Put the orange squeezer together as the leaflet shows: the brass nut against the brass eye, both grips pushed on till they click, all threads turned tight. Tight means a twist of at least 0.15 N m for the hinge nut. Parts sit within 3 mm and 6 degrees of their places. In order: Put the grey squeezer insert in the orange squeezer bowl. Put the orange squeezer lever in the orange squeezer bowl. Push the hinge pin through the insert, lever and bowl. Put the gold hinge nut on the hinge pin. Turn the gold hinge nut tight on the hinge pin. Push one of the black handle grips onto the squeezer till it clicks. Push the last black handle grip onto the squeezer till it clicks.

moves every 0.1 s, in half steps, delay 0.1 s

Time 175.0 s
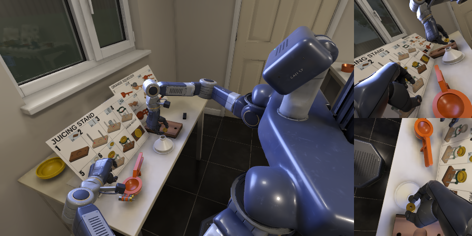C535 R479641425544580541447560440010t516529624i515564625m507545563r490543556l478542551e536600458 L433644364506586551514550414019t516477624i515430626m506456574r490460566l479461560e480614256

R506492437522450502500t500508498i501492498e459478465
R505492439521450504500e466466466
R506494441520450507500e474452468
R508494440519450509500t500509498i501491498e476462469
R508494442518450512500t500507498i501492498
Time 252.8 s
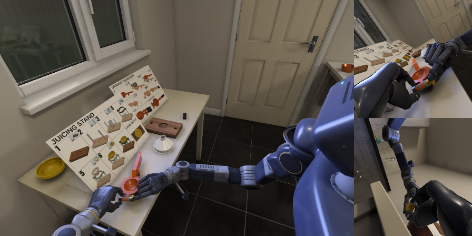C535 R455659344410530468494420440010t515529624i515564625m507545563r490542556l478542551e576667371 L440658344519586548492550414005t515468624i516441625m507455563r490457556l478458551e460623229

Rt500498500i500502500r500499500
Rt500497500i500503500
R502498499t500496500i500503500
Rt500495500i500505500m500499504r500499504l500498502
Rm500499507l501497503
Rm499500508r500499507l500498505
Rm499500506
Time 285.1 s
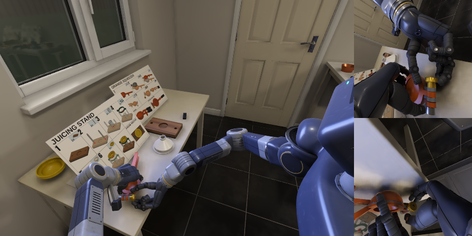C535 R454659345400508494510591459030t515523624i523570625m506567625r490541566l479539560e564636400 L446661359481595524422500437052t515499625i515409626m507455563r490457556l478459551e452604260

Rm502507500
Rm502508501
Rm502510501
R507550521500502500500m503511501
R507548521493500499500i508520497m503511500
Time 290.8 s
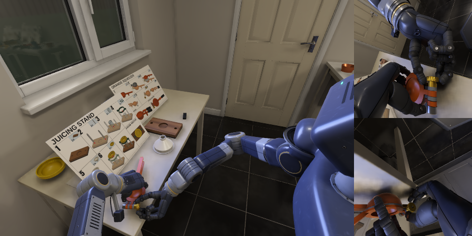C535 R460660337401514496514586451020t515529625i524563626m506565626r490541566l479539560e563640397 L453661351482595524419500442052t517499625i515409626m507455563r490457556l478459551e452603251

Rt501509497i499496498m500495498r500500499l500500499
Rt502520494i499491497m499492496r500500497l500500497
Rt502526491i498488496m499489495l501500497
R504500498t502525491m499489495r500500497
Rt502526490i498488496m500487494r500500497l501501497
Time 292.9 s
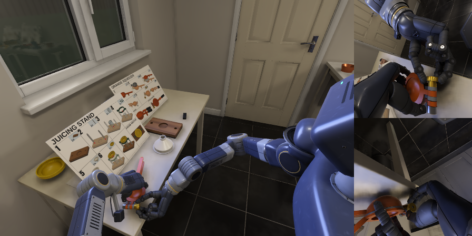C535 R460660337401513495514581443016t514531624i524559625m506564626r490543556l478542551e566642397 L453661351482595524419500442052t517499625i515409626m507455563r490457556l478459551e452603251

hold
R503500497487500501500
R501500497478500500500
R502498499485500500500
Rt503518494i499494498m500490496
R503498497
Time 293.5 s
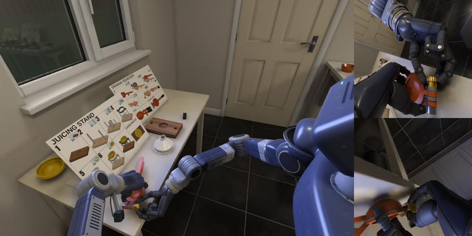C535 R460660337401512494513575435016t514531624i523559625m506564625r490543556l478542551e569644397 L453661351482595524419500441052t517499625i515409626m507455563r490457556l478459551e452603251

hold
R503498497496498502500m499490496
R503498497487498501500
R504498498478500500500
hold
hold
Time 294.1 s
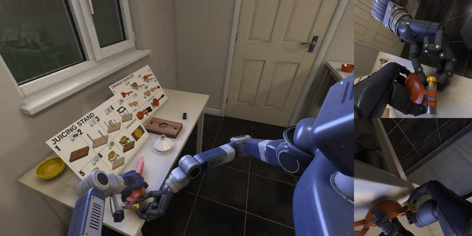C535 R460660337401511493513569428016t514531624i524559625m506564625r490543556l478542551e571645397 L453661351482595524419500442052t517499625i515409626m507455563r490457556l478459551e452603251

R501498497498500501500t504517495
hold
hold
R504498498487500501500
R504498498478500500500
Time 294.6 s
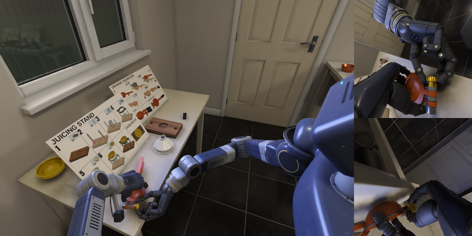C535 R460660337401511493513567427016t514530624i524559625m506564625r490543556l478542551e571645397 L453661351482595524419500441052t516499625i515409626m507455563r490457556l478459551e452603251

R502498499483500501500 Lt498467498
R501498497
hold
hold
Rt503513496i499496498m500492497 Lt499475499i502524499
Rt501504499i500499499m500497499 Lt499492501i500508501
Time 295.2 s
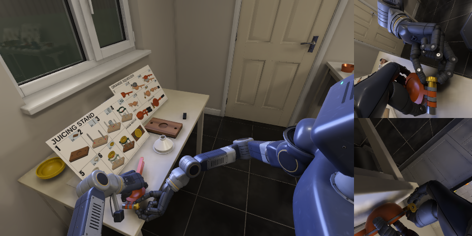C535 R460660337401510492512559420016t514530624i524559625m506564626r490543556l478542551e574647396 L453661351482595524419500441052t516499625i516409626m507455563r490457556l478459551e452603251

Rt500499500i500501500m500501500 Lt500501500i500499500
Rt500498500i500502500m500502500 Lt500502500i500498500
Rt500497500i500503500m500503500 L502500499t500502500i500497500
Rt500497500i500504500m500504500 Lt500503500i500497500
Rt500496500i500507500r500500503l501498503 Lt499504500i499495500m500501505r500502504l500501504
Rt501498500r500499504l500499503 Li499495499m500501506r500501503l500501503
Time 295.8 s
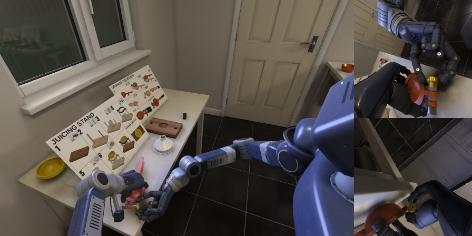C535 R460660336401510491513559420024t514526624i524564625m506568626r490543556l478542551e574647396 L453661351482595524419500442059t516504625i516404626m507455563r490457556l478459551e452603251

Rr500498507l500499504 Lt499502499m500500506r500502506l501502506
Rr500499504l500499502 Lm500500506r500501504l501500503
Rr500501503l501498504 Lt500501500i500499500m500501505l500500503
Rr500500502 Lr500500502l500500502
Rr500500502l501499503 Lr500500502
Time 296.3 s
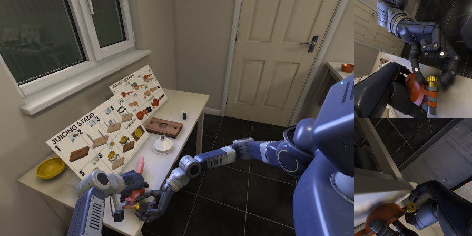C535 R460660337401510491513559420030t515524624i524569625m506570626r490541563l478540556e574647396 L453661351482595524419500442065t515507624i515399625m507456573r490460562l478460557e452603251

Lr500500502
R502498499504500500500r500499501l500500501 Lr500500502l501500501
R504498498523498499500r500499501 Lr500500502
R503500497545498499500r500499501 L502498499
R501498497556500498500 L502490499
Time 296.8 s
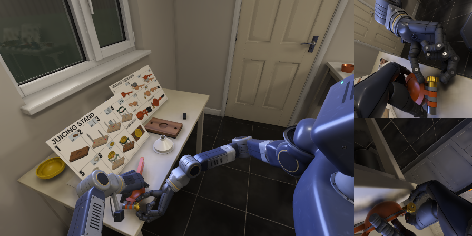C535 R460660337401511492514568428030t515524624i524569625m506570626r490540565l479539559e572646397 L453661351482595524419500442065t515508624i515399625m507457574r490460566l479460559e452603251

R502498499556500498500 L502482499
R502498499556500498500 L502472499
R502498499552500500500 L502464499
R500498500532500500500i500501501 L502468499
L502478499e499488503
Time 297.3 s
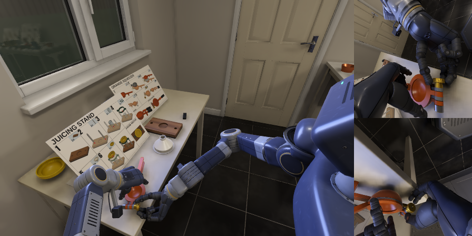C535 R460660336401514498514594470029t515524624i524569625m506569626r490540566l479539559e558636398 L453654351482595524419500442065t515508624i515399625m507457574r490460566l479460559e452601251

L502488499e501490502
Rm500501500 Le500498500
hold
Rm500502500
Lt500496500i500503500
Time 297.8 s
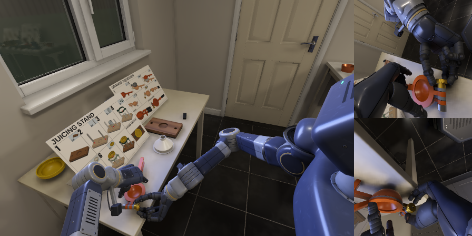C535 R460660337401515498515595471029t515524624i524569626m506568625r490540566l479539559e556635397 L453652351482595524419500442065t515508624i515399625m507457574r490460566l479460559e452599251

L498494496501498497500t500489500i500511500
Rm501503500 L496486491504494494500t500489500i500511500
L491480484506486489500t500490500i500511500
L490478480508478482500t499489500i500512500
Rm501504501 L490482480509476479500t500489500i500511500e504510464
L490490482509474479500t500491500i500511500
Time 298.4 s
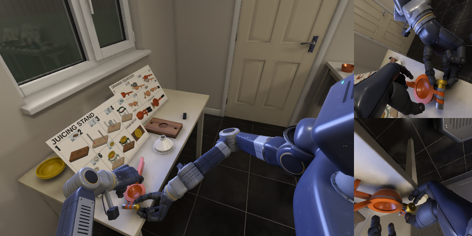C535 R460660336401515498515595471029t515524624i524569626m506568624r490540566l479539559e556635397 L451649348488596527426509434041t515492625i515416626m507457574r490460566l479460559e452601245

Rm500504501 L491496484508472477500t500491500
L493498483508474477500t500492500i500505500
Rm500504501 L491498484509474479500t500500499i500504499
L492500486510474478500t501489498i502516497m500500499r500500498l500500499e511522465
L492500486510472476500t500497499i500503499m500500501r501500500l500501500
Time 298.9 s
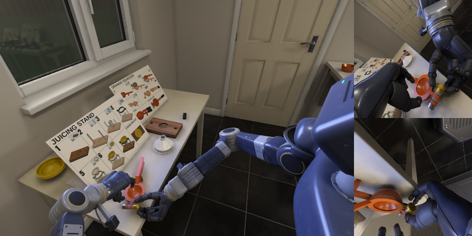C535 R460659336401515498515595471029t515524624i524569626m506569625r490540566l479539559e557635397 L448647344501594533449529419023t515480625i515428625m507457574r490460566l479460559e455606234

L493500483508472477500t501487498i501509498m500500499r500500498l500500499
L493500483508474477500t500502501i499493502m499500501r500500501l500500501
Rm500504501 L493504483509474479500t499503501
L492510480509474479500
L491514478509478481500
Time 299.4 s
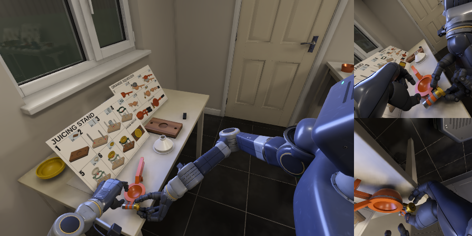C535 R460659336401515498515595471030t515524624i524569626m506569625r490540566l479539559e557635397 L446648340511590543479544413015t515474624i516431625m506457574r490460566l478461559e459613224

L492514482507484486500t500501500e517522478
Rm500504501 L495510487502488490500
L498506494500494496500
hold
Rm501504501
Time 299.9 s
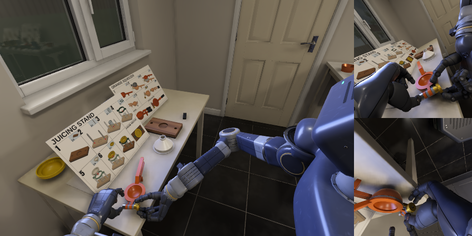C535 R460659337401515498515595471030t515524624i524569626m506569625r490540566l479539559e557635397 L444651336515586549498550413018t515476624i515430626m506457574r490460566l478461560e463618218

L502498499
hold
hold
Rm500504501 L503498501
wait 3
L506508500
Rm500504500 L508518499
L506522500
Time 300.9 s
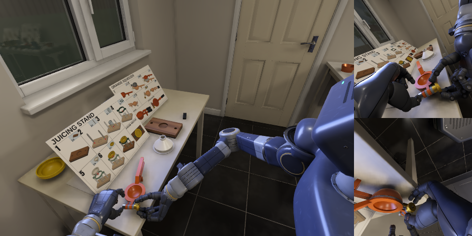C535 R460659336401515498515595471030t515524624i524569626m506569626r490540566l479539559e556635397 L445652336515586549497550413018t515476624i515430626m506457574r490460566l478461560e464618218

L504522500
L504522500
L504520500
hold
L502502499
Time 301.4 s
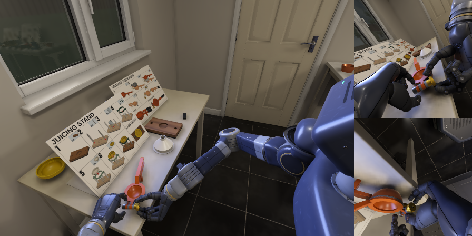C535 R460659337401515498515595471030t515524624i524569626m506569625r490540566l479539559e556635397 L446658336515586549497550413018t515476624i515430626m506457574r490460566l478461560e465623218

Rm501505501
hold
Lt500496500i500506499
Lt500495500
Li500506500
Lt500496500i500504500
Lt500496500i500504500
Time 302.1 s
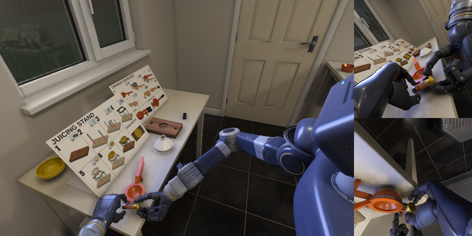C535 R460659336401515498515595471030t515524624i524569626m507569625r490540566l479539559e556635397 L446658336515586549497550413011t515472624i516435625m506457574r490460566l478461560e465623218

Li500505500
Lt500496500i500504500
Lt500499500i500501500
Lt501488497i502511496m500499499r500500499l501500499
Lt502477491i504522490m501500497r500500497l501500497
Rm500505502 Lt503470487i505529486
Lm500500497r500500497l501500497
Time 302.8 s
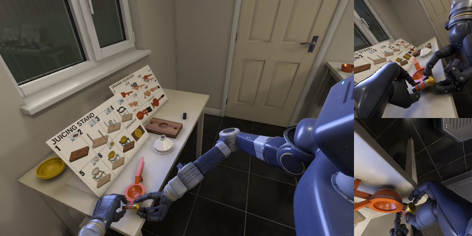C535 R460659336401515498515595471030t515524624i524569626m507569625r490540566l479539559e556635397 L446658336515586549497550413004t515467624i516440625m506456573r490460565l479461558e465623218

Lt503471487m500500497r500500497
Lm500500497r500500497l500500498
Rm500504500 Lm500500497r500500497l500500498
R502502499t500504500i500494500m500496500
R501502497501500502500m500494499 Lm500500497r500499497l500499498
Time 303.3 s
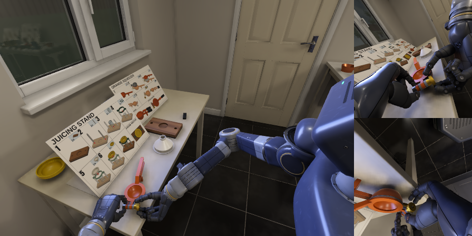C535 R460659337401515498515595471030t515524624i524569626m506570626r490540566l479539559e556635397 L446658336515586549497550413003t516467624i517440625m507457568r490460560l479461555e465623218

R501502497502502504500t500504500i500493499m500494499
Rt500501500i500495499m500494499 Lm500500497l500499498
R504500498501500502500t500505499m500498499 Lr499499499
Rt501513496i499495498m500495497r500500498l500501498
Rt502521493i498492497m499492496r500500497l501500497 Lm500499499r500499499l500499499
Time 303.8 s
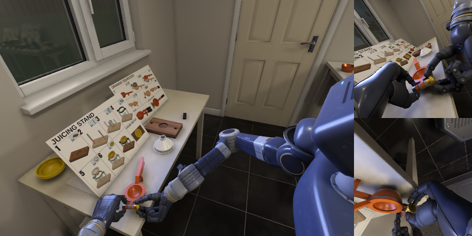C535 R460660336401514499513595472020t515527624i524561625m506563625r490540566l479539559e557636397 L445658336515586549498550413003t516467624i517440625m507456564r490459557l479459552e465623218

Ri498492497r500500497l501501497
Rt501519494i498491497m500490496r500500497l501501497
Rr500500497 Lm500499499r499499499
Rr500500497l500500498
R504500498497500499500r500500497l500500498
R504500498485500500500
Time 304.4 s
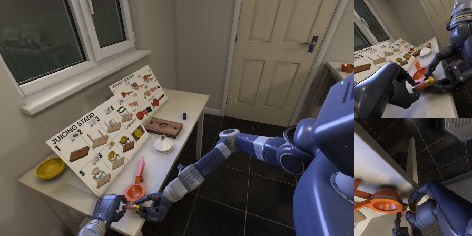C535 R460660336401513499513595472016t515530624i523560624m507563624r490540560l479540554e557636397 L446658336515586549497550413004t516467624i517440625m507455563r490458556l478458551e465623218

R502500499474500500500i499492498r500501498l500501498
R502498499481500501500
hold
Rm499490496r499501499l500501499
hold
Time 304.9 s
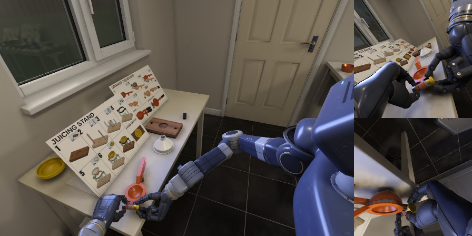C535 R460660336401513498513591460017t514530624i524560625m507563625r490541557l478541551e560638397 L446658336515586549497550413004t515467624i517441625m507455562r490457556l478458551e465623218

R503500501497498499500
R503500501485498500500t504519494r500501499
R503500501474500500500
R502498499481500501500
hold
Lt505471487
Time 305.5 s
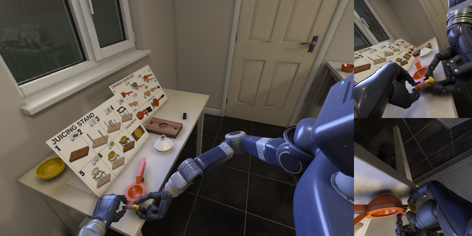C535 R460660336401512495513585449016t513530624i524560625m506563625r490542556l478542551e564640398 L446658336515586549497550413004t515467624i517441625m507455562r490457556l478458551e465623218

hold
Rt505514496i499494498m499492497r500501500
Rt502505499i500498499m500497499
Rt500499500i500501500m500501500r500499500
Rt500498500i500502500m500502500r500499500
R503500501t500497500i499503500m500503500
Rt500496500i500504500m500504500
Rt501496500i500507500r500500503l500498504
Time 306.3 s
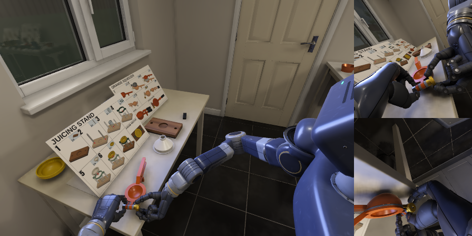C535 R460660336401512495513585449023t513527624i524563625m506566625r490542556l478542551e564640398 L446658336515586549497550413004t515467624i517440625m507455562r490457556l478458551e465623218

Rt502498500r500499504l500499503
Rm500501500r500499507l501498506
hold
R502498499502500499500r500499504l500500503
R502500499517500499500t500500501i500502501r500500502l500500502
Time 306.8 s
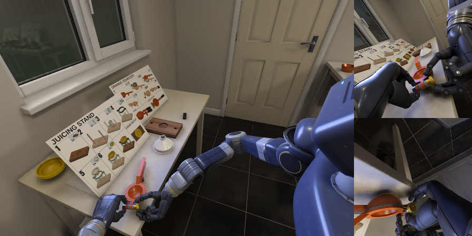C535 R460660336401512495513585449030t515524624i524568625m506569625r490541564l479539557e564640398 L446658336515586549497550413004t515467624i517440625m507455562r490457556l478458551e465623218

R502500499530500500500r500500502l500500502
R502500499522502500500
R503498501508502499500i500502500
hold
Ri500502500
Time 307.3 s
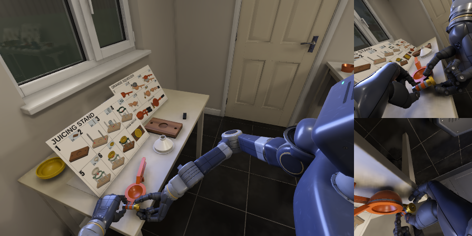C535 R460660336401514498513592462030t515524625i523569626m506569625r490540566l478539559e560637397 L446658336515586549497550413004t516467624i517440625m507455562r490457556l478458551e465623218

R502500499t500506500i500496500m500496500
R500500496501504502500i501495500m500495500
R501498493501508502500t500506500i500495500m500495500
Rt500501500i500494500m500495500
Rt500505498i500498499m500499499
R502500499t501515495i499495498m500495497r500500498l501500498
